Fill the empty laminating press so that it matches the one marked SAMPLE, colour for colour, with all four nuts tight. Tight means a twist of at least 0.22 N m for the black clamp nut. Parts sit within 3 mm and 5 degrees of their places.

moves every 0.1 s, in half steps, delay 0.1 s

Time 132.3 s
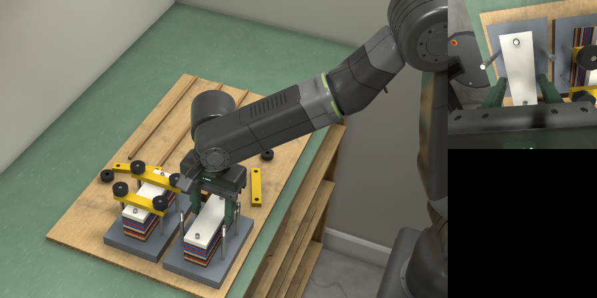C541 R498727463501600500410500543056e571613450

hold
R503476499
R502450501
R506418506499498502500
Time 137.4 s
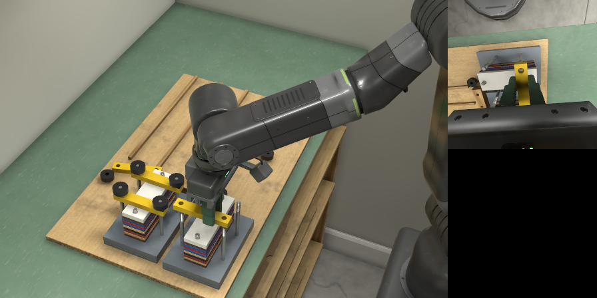C541 R498715451500600500460500408019e579611447

hold
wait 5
R504508502
R504520502
R504530502
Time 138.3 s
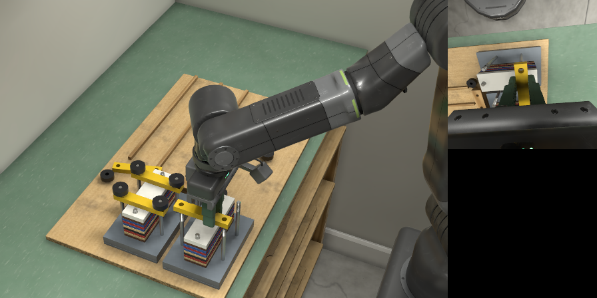C541 R498717451500600500460500408019e578611446

R502534501
R502532501
R502526501500500500513
R502514501
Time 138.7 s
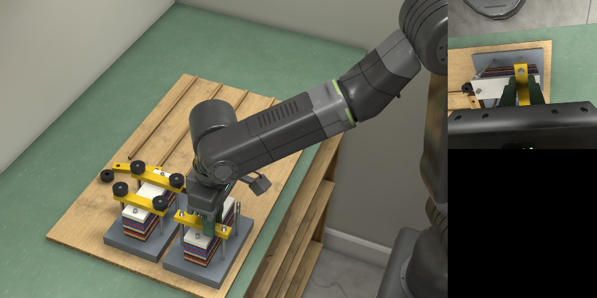C541 R498724451500600500460500408019e574612446

hold
hold
hold
hold
R502480501
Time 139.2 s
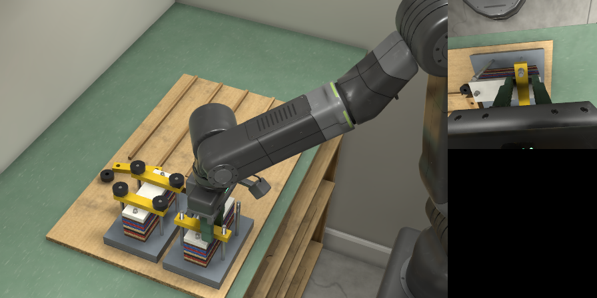C541 R498724451500600500460500408032e574613446

R501460503500504500500
R493436517500520500500
R482426533500544500503
R468446553500572500500
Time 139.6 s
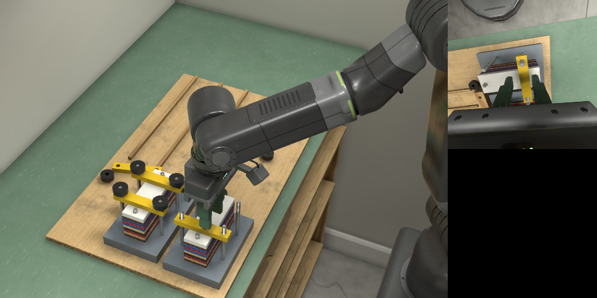C541 R496713455500600500446500416032e578611448

R459478571500594500500
R454504580500604500500
R454512580500606500500
R454512580500606500500
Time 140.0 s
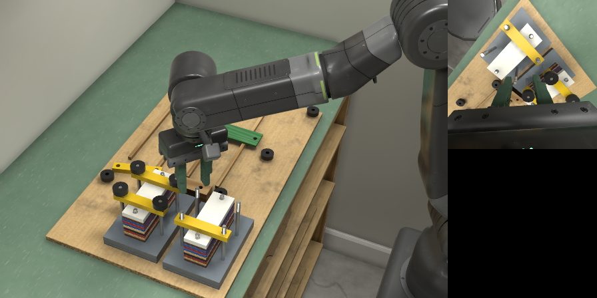C541 R487711470500600500404500473035e569614452

R454512580502606501500
R455514578502606501500
R455516578502606501500
R455518578500606500500
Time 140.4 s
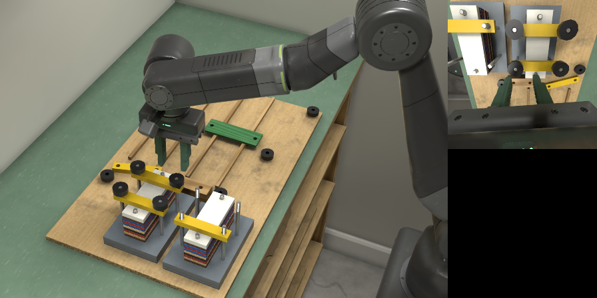C541 R478714485500600500408500540035e561619457

R455524578500606500500
R455534578502606501500
R456546576502604501500
R460564569500594500500
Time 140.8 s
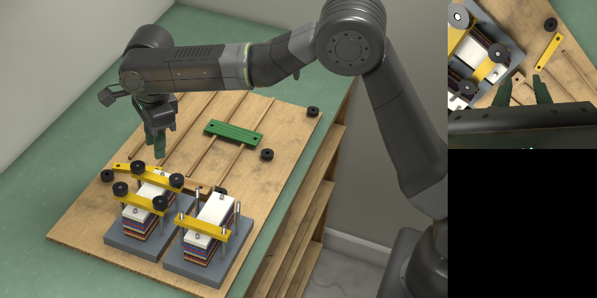C541 R467722504500600500472500596035e545630468

R468576558500578500500
R481570535502548501500
R492550514501522503500
R501524503
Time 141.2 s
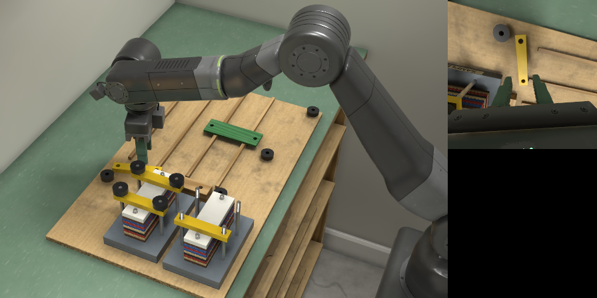C541 R461736512500600500511500599035e537639473

hold
hold
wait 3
R501498498
hold
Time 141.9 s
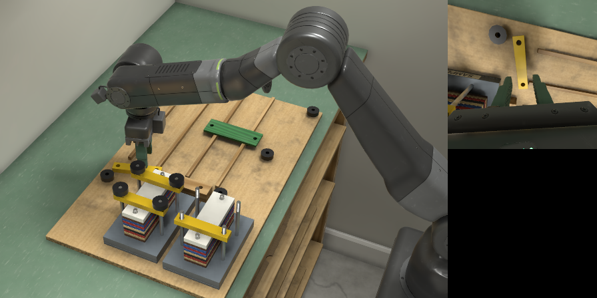C541 R462737512500600500511500599035e537639473

hold
hold
R503512499
R503528499
R503536499
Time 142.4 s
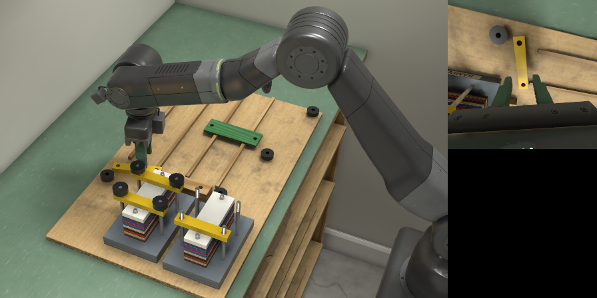C541 R462738512500600500511500599035e536639473

R503534499
R503524499
R503514499500500500474
hold
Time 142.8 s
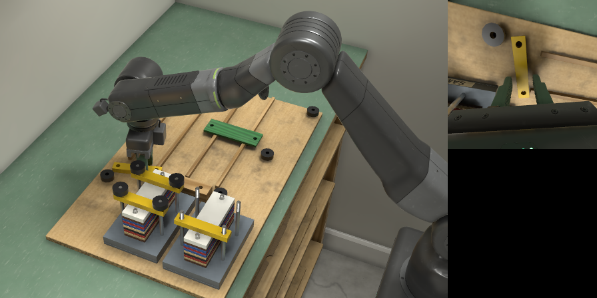C541 R462745512500600500511500599035e534642474

hold
hold
hold
hold
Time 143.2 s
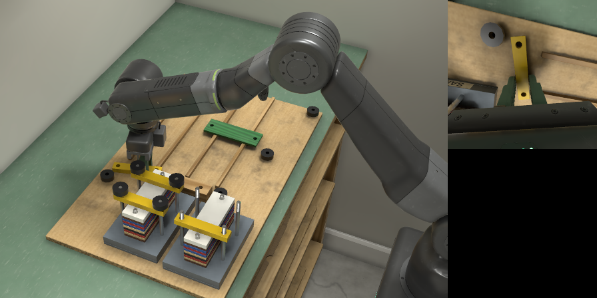C541 R462746512500600500511500599019e534642474

R502496501
R502478501
R504450497
R509412491500502500500
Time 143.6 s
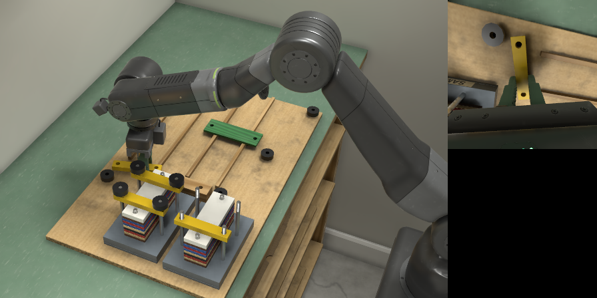C541 R462741512500600500511500599019e535640474

R521388479500504500500
R544392453500508500500
R569414428500512500500
R586440410500516500500
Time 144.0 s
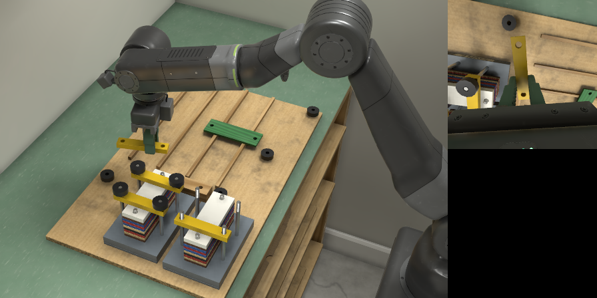C541 R470720503499600500517500599019e549627467

R593458403501518498500
R596470400499518497500
R596476400498518499500
R595484402498520499500
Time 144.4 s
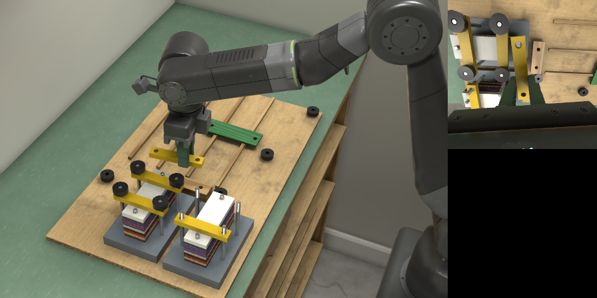C541 R490713482500600500530500595019e570614456

R591492406498518499500
R568506430500512500500
R544516458500508500500
R519516483
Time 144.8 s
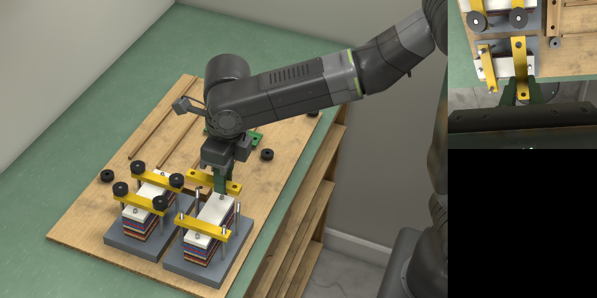C541 R504713468499600501539500592019e582610452

hold
R500500500
hold
R501500498
R500508500
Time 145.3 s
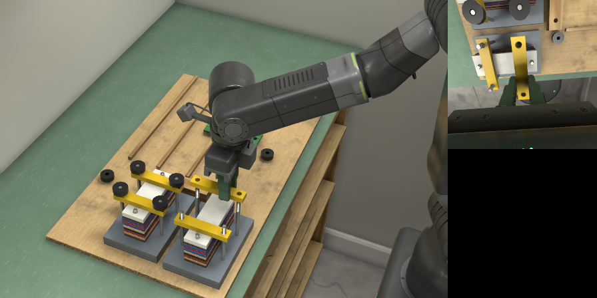C541 R505715466500600500540500592019e583609451

R502518501
R502530501
R502536501
R502534501
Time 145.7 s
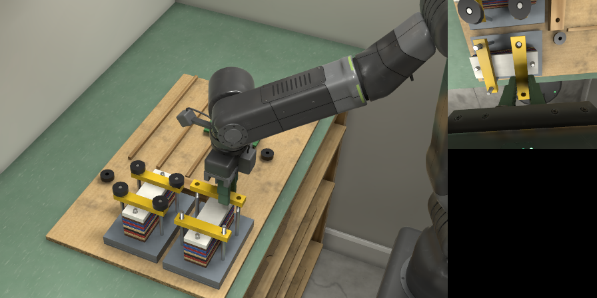C541 R505720466500600500540500592019e580610451

R502524501500500500513
R503514499
hold
hold
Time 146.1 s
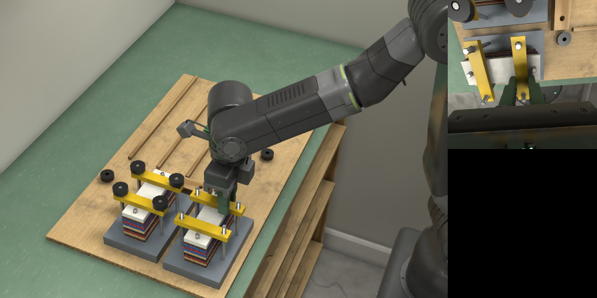C541 R505724466500600500540500592019e578611451

hold
hold
hold
hold
R502478501500498500500
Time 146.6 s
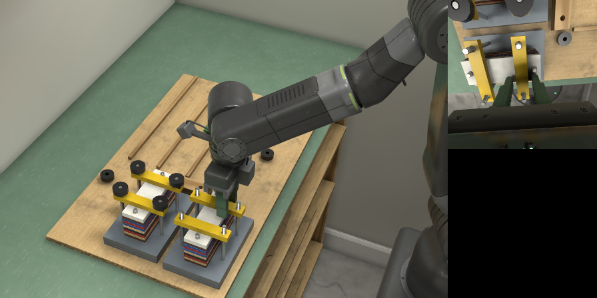C541 R505724466500600500540500592032e578611451

R500456504500490500511
R498444515499456502500
R499446527500420500500
R500466534500398500500
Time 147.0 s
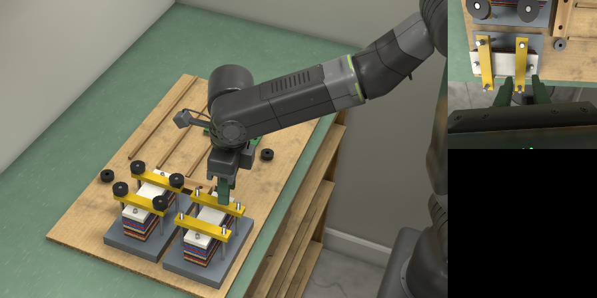C541 R504714469500600500510500600043e583609452

R497492535500390500500
R498510537500388500500
R498518537500388500500
R498524537500386500500
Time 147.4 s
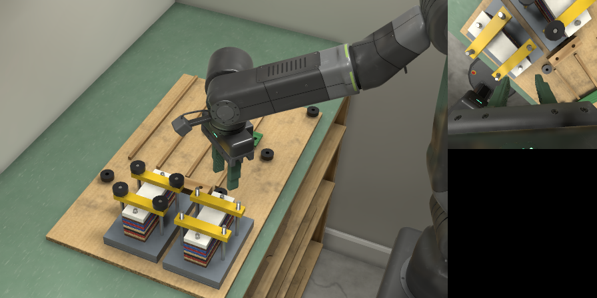C541 R504715477500600499435500576043e581610454

R497524535502386501500
R499524536502386501500
R499526536500386500500
R498528537500386500500
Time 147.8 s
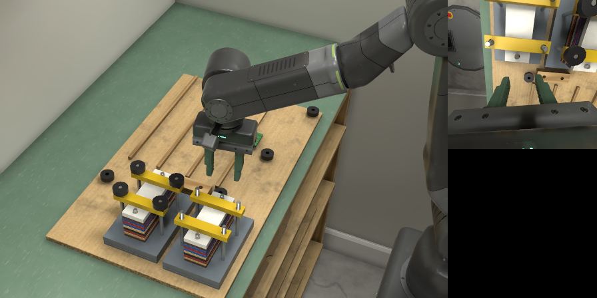C541 R503720485500600500400500502043e576612457

R498532537502388501500
R499542536502388501500
R498552533500394500500
R498552524500424500500
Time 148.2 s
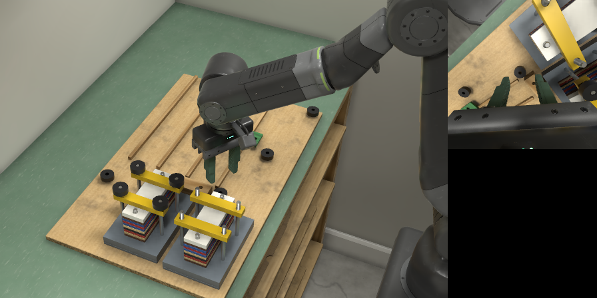C541 R502730492501600500430500429043e569615461

R500544512499458502500
R503526504
R502508501502496501500
hold
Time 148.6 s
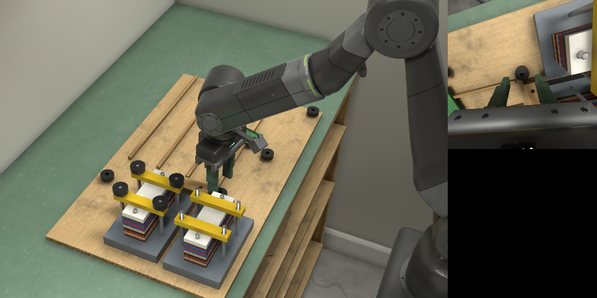C541 R502736494500600500444500417043e565617462

R503498499500500500500
hold
hold
R503514499
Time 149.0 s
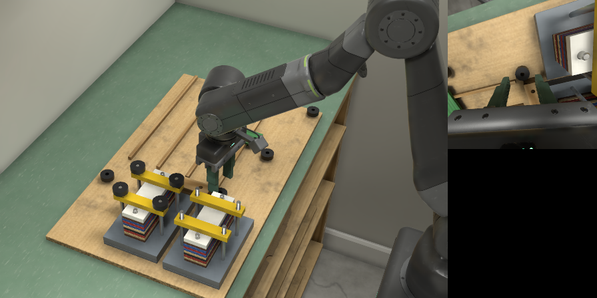C541 R502736494500600500444500417043e565617462

R503530499500502500500
R503540499
R501538498
R503528499
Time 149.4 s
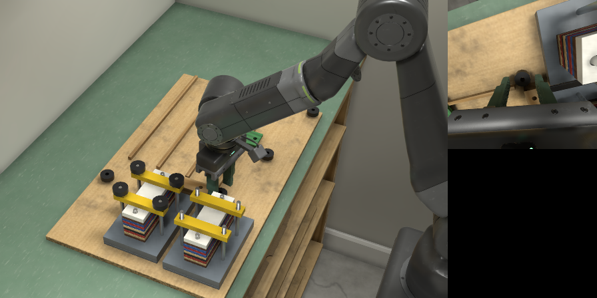C541 R502743494500600500444500417043e560619464

R503514499500500500474
R503504499
hold
hold
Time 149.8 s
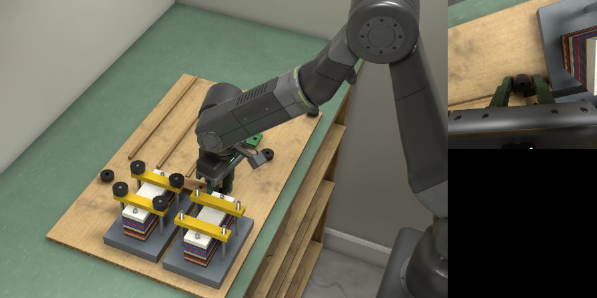C541 R502745494501600500444500417030e559620464

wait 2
R502496501
R502476501
R503450499
R502410496
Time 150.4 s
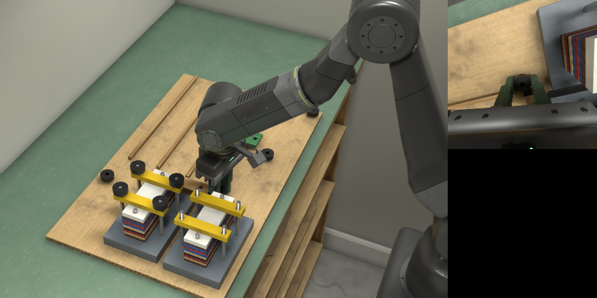C541 R502744494501600500444500417029e560620464

R498382492500498500500
R484378466500488500500
R471392436500478500500
R455420407500468500500
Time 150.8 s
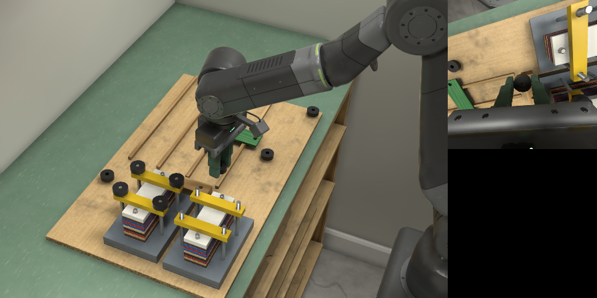C541 R501722491500600500447500415029e572613460

R447450389500462500500
R443478380498460499500
R445496385498462499500
R461518417497472501500
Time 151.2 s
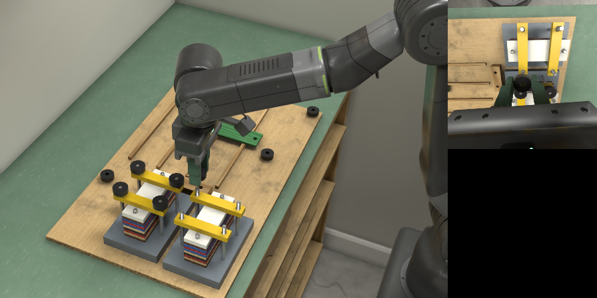C541 R490710469500600501470501405029e572613452

R481532455499484502500
R494524485
R499508497
hold
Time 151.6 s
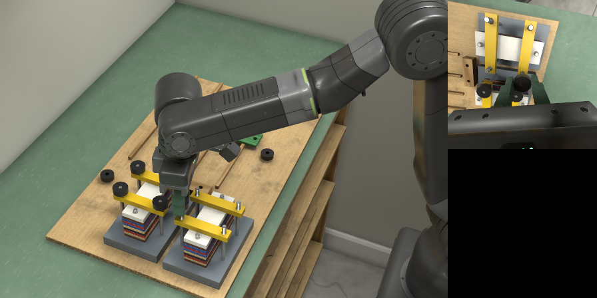C541 R484714457500600501484501401029e567615448

hold
hold
hold
R504500502
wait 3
R504506500500498500500
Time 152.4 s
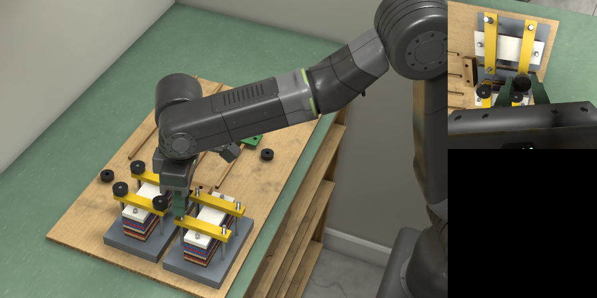C541 R484715457500600500484500401029e567615448

R504512500500496500500
R504516500
R503516499
R503516499
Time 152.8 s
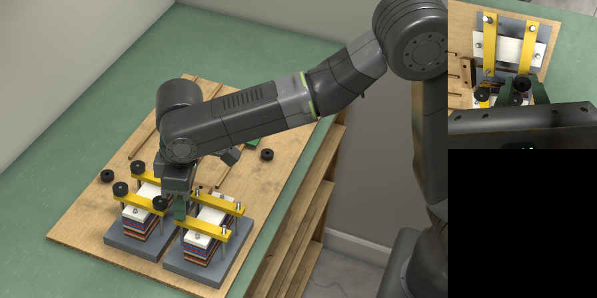C541 R485718457500600500485500401029e566616448

R502514501500508500500
R502508501500550500500
R502502501499594502500
R502502501499618502500
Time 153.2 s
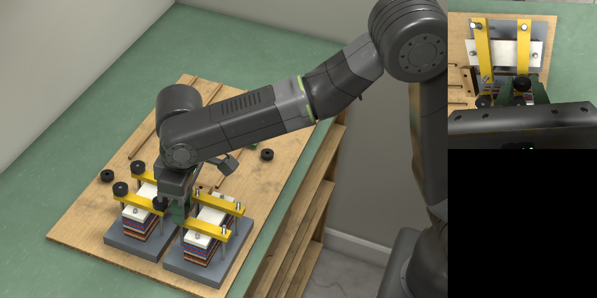C541 R484720457500600500462500407029e565616448

R502502501500624500500
R502502501500624500500
R502502501500624500500
R502502501500624500500
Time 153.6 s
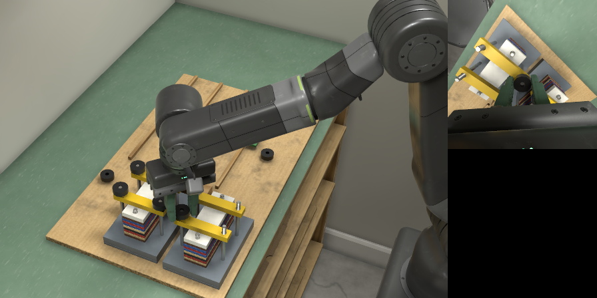C541 R484720457500600500404500471029e565616447

R502502501500624500500
R502502501500624500500
R502502501500624500500
R504502502500624500500
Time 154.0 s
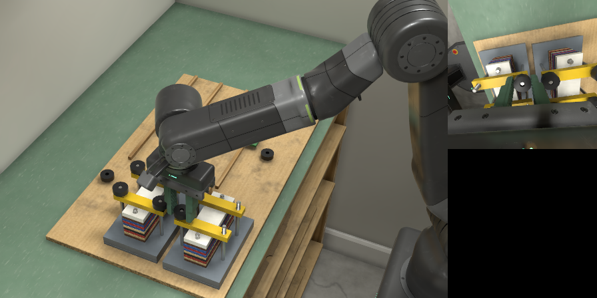C541 R484720457500600500425500566029e565616448

R504502502500624500500
R504502502500624500500
R504502502500624500500
R504502502500624500500
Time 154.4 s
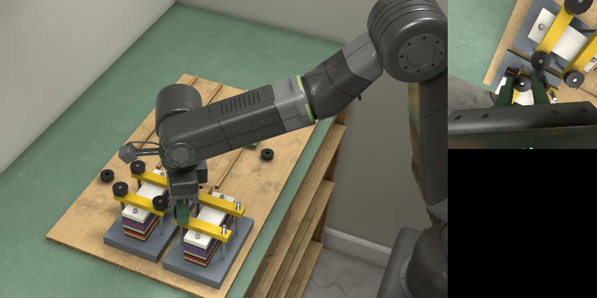C541 R484720457500600500494500600029e565616448

R504502502500624500500
R504502502500624500500
R504502502500624500500
R504502502500624500500
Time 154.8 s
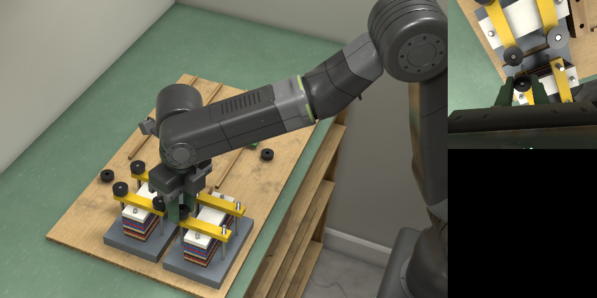C541 R484720458500600500581500558029e565616448

R504502500500624500500
R504502500500622500500
R504502500500622500500
R504502500500624500500
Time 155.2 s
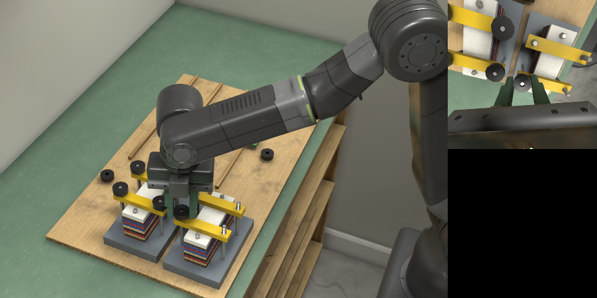C541 R484720458500600500596500473029e565616448

R504502500500624500500
R504502500500624500500
R503502499500616500510
R503502499500574500507
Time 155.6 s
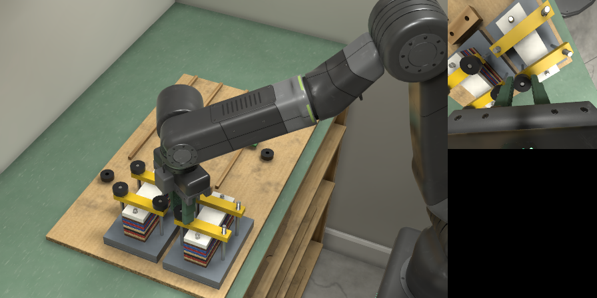C541 R484720457500600500549500413029e565616448

R502502501500530500500
hold
hold
hold
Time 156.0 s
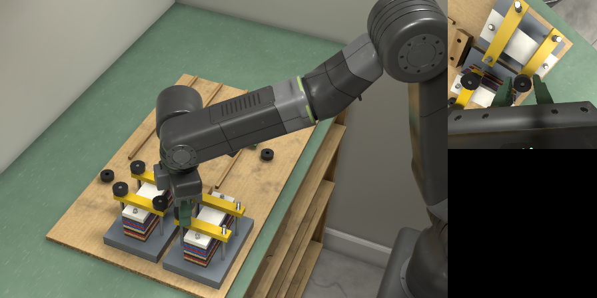C541 R484721457500600500528500404036e565616448

R504496500500492500500
R503496499500450500500
R502498501500404500500
R502498501500382500500
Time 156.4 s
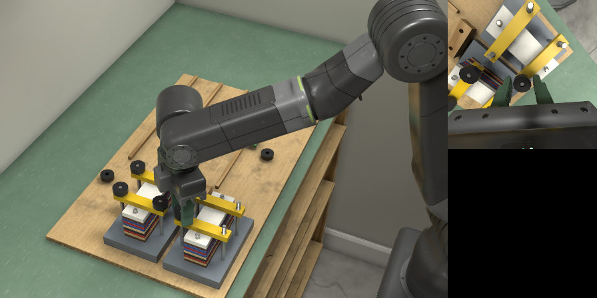C541 R484720457500600500560500420036e565616447

R502496501500378500500
R503496499498378499500
R503498499498378499500
R502500501500378500500
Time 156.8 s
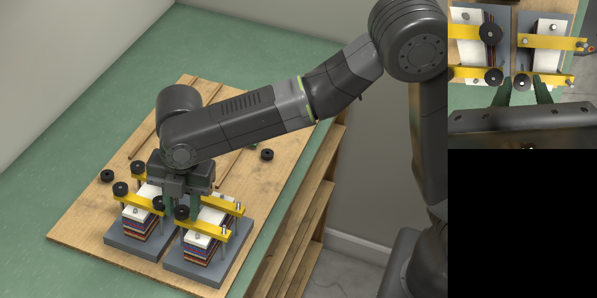C541 R484720457500600500599500486036e565616448

R502498501500376500500
R502498501500376500500
R502498501500378500500
R502500501500378500500
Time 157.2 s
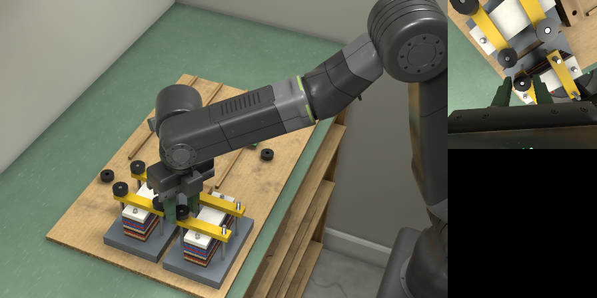C541 R484720457500600500564500577036e565616448

R503498499500378500500
R503498499500378500500
R504498500500378500500
R504500502500378500500
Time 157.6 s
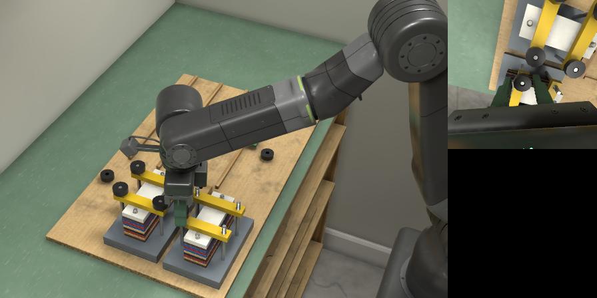C541 R484720457500600500491500600036e565616448

R502498501500378500500
R502498501500378500500
R502498501500378500500
R502500501500376500500
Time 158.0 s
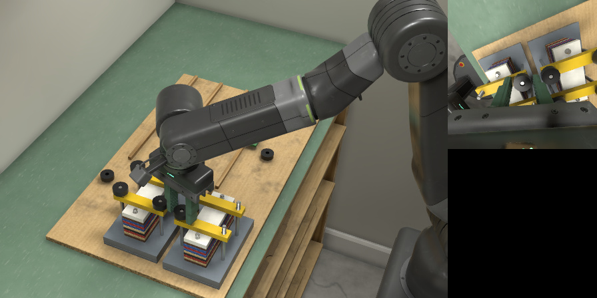C541 R484720457500600500417500555036e565616448

R503500499500376500500
R503498499500378500500
R502498501500378500500
R502498501500378500500
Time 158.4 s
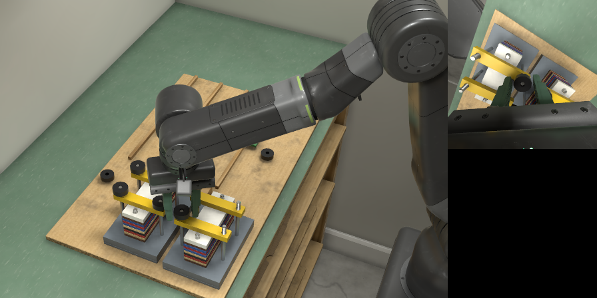C541 R484720457500600500409500458036e565616448

R502498501500378500500
R503498499499378502500
R502498501499386502481
R504498502500428500500
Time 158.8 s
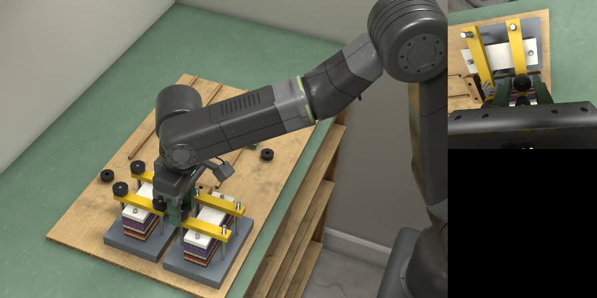C541 R484720457500600500474500404036e565616448

R502498501500472500500
hold
hold
hold
R502500501500550500500
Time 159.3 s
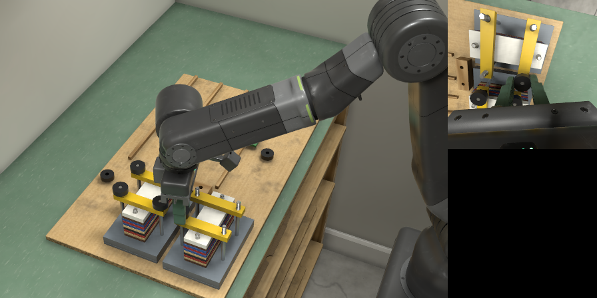C541 R484720457500600500486500401027e565616448

R502500501500600500500
R502500501500622500500
R502500501500622500500
R502500501500622500500
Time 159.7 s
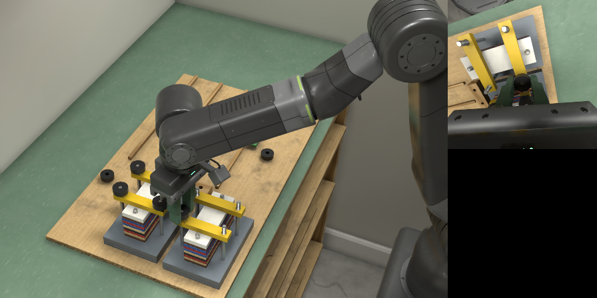C541 R484720457500600500426500433027e565616448

R504500502500622500500
R504500502500624500500
R504500502500624500500
R502500501500622500500
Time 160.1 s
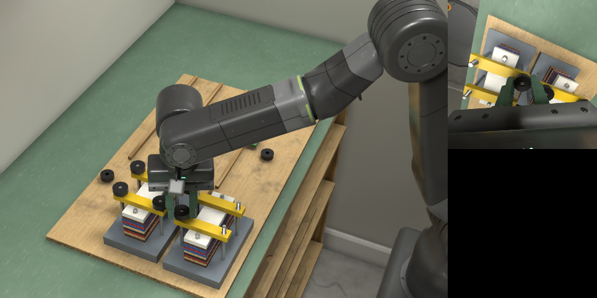C541 R484720457500600500400500505027e565616448

R502500501500622500500
R502500501500622500500
R504500502500622500500
R504500502500622500500
